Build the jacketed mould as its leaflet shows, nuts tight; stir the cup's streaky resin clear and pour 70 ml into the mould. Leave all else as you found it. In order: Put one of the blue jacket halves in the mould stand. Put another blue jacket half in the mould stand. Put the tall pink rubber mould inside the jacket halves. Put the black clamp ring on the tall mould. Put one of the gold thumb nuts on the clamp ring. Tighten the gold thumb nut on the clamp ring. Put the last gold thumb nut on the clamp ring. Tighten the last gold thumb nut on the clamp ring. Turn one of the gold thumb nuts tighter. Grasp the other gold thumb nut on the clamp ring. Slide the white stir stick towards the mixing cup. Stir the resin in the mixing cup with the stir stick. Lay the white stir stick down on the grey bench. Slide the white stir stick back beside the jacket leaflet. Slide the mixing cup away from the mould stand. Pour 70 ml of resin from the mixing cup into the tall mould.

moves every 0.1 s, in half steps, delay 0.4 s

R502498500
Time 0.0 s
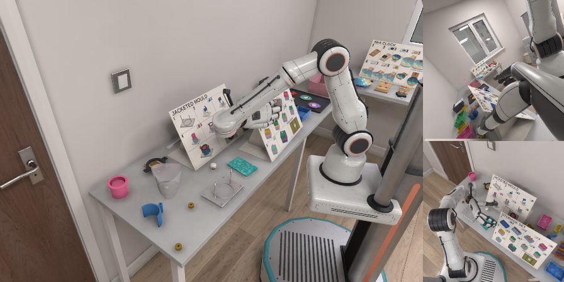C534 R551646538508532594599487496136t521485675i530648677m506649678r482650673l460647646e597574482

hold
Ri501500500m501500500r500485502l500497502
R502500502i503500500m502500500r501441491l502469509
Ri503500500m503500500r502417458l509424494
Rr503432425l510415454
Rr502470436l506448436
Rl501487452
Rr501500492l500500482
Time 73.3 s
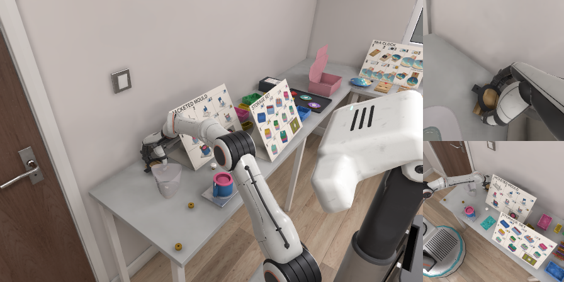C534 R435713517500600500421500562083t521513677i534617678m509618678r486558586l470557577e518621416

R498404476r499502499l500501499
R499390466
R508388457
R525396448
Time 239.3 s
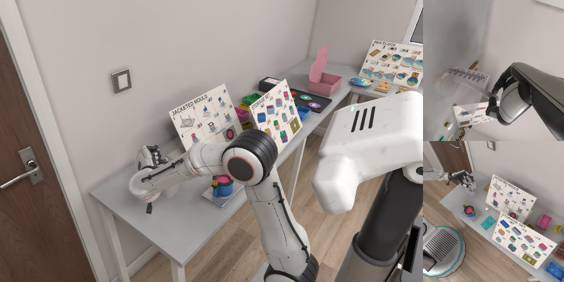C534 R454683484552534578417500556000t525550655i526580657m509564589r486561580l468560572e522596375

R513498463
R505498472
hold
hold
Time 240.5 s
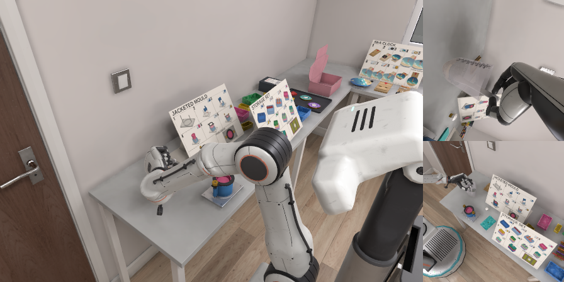C534 R463682481552534578416500555000t525550655i526580657m509564589r486561580l468560572e530592372

R489426507472500520500
R477468514462500525500
R466488521459500526500
R455490528459500528500
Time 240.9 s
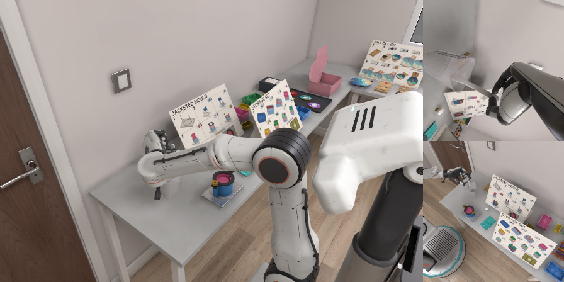C534 R463662481551537578416500555000t525550655i526580657m509564589r486561580l468560572e539589366

R451490534461500529500
R448496537461498529500
R444500543459498528500
R439512547457498528500
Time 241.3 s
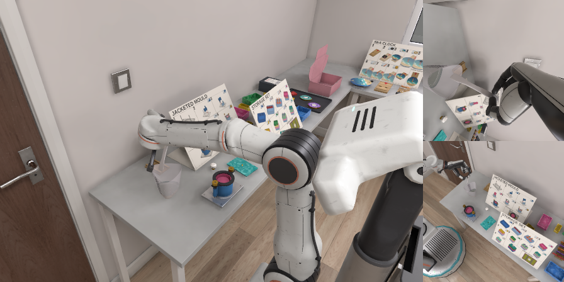C534 R458653483543562565416501555000t525550655i526580657m509564589r486561580l468560572e542589366

R431536552455498532500
R433564552459500530500
R443592547468500523500
R457608536478500516500
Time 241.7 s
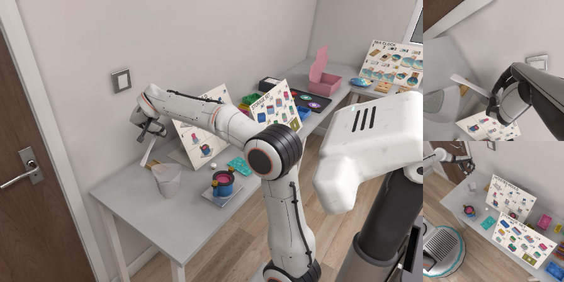C534 R446653489529585543416501554000t525550655i526580657m509564589r486561580l468560572e533592377

R465614527485500513500
R468616525487500513500
R467620527489500511500
R472614524489502509500
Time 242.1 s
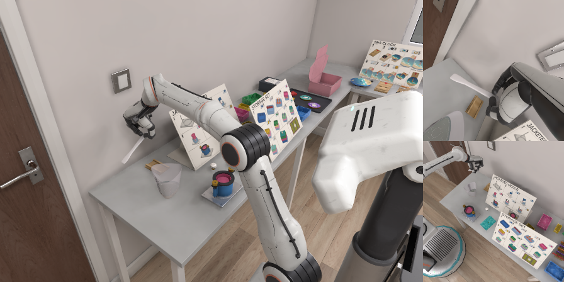C534 R430666499512598516415501553000t525550655i526580657m509564589r486561580l468560572e521604396

R476604518491502509500
R483588512493500507500
R491570505
R498556500
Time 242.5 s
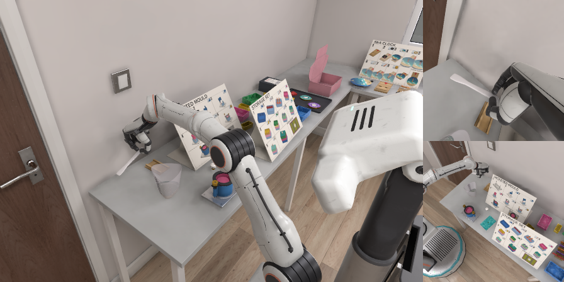C534 R422690505504600506415501553000t525550655i526580657m509564589r486561580l468560572e515615408

R502538498500502502500
R502522498
hold
R502502496
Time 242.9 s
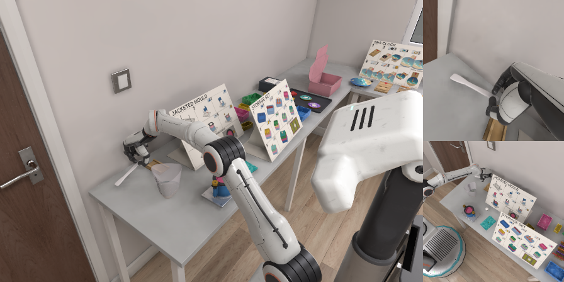C534 R417709508500600500415500553000t525550655i526580657m509564589r486561580l468560572e510625414

hold
hold
hold
R502500498
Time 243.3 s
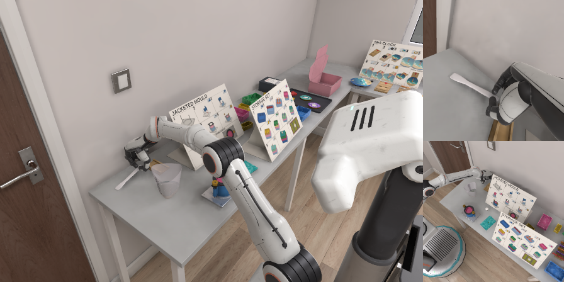C534 R417714508500600500415500553001t525550655i526580657m509564589r486561580l468560572e510626415

R502504500
R502506500
R500508498
R500508498
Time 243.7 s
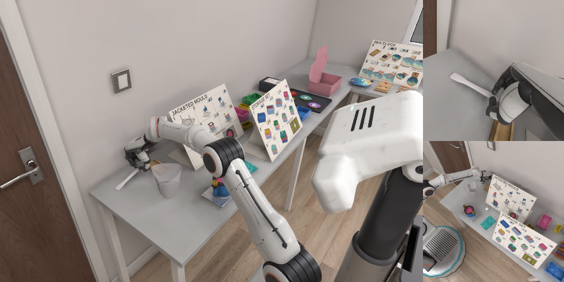C534 R417714508500600500415500553001t525550655i526580657m509564589r486561580l468560572e510626415

R502510498
R502510498
R502508498
R500508498
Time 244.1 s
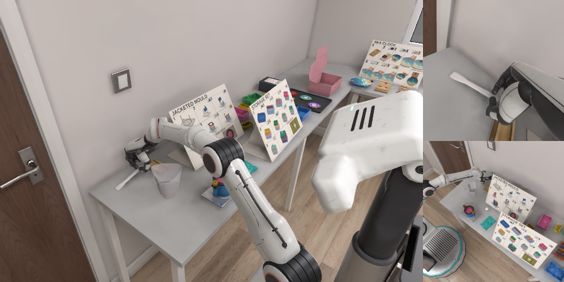C534 R417716508500600500415500553001t525550655i526580657m509564589r486561580l468560572e510626415

R500508498
hold
R502502500
hold
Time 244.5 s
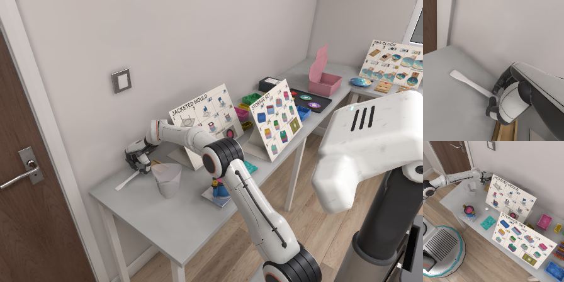C534 R418718508500600499415500553001t525550655i526580657m509564589r486561580l468560572e510627416

hold
hold
R502496498t500507497i501493496
Rt500501500i500499500
